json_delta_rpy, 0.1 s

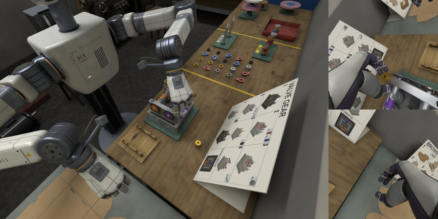R 563 -284 137, 0 0 -100, 100 5 0, 24, tips 15 27 124, 23 66 126, 7 67 125, -9 40 66, -21 39 59. L 555 31 165, 0 0 -100, -80 59 0, 29, tips 15 -25 124, 24 -69 126, 6 -68 125, -10 -40 64, -21 -39 58. Camera 765 -271 657, -40 44 -80, 80 60 -6

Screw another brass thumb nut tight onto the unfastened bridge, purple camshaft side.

{"left": {"position": {"x": -0.5, "y": 0.6, "z": -0.8}, "rotation": {"roll": 0.1, "pitch": 0.1, "yaw": 11.0}, "grip": 0.29, "ring": {"ring_x": 0.0, "ring_y": 0.0, "ring_z": 1.4}}}
